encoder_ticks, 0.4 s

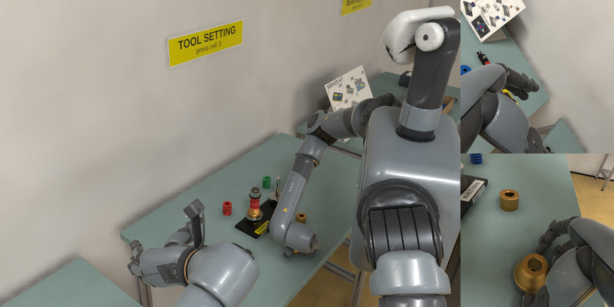R joints 40 53 -95 108 -141 97 35, 269 -282 852, 36 -21 -91, -58 -81 -4, 32, tips 17 13 110, 27 79 111, 6 44 75, -13 40 66. L joints -17 49 36 129 -92 67 -103, 443 259 1308, 32 -90 -30, -80 -43 43, 96, tips 17 13 122, 29 -106 123, 6 -107 125, -18 -107 121. Torso joints 832. Base. Camera 166 764 1807, 26 -83 -50, -95 -31 1
2501,2653,971,3272,440,3155,2450,32,17,13,110,27,79,111,6,44,75,-13,40,66,1850,2601,2462,3510,1005,2814,880,96,17,13,122,29,-106,123,6,-107,125,-18,-107,121,832,0,0,2048

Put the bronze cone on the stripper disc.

2500,2652,970,3270,440,3155,2449,24,17,18,108,27,71,109,6,44,75,-13,40,67,1850,2601,2462,3510,1005,2815,881,96,17,13,122,29,-106,124,6,-107,125,-18,-107,121,832,0,0,2048
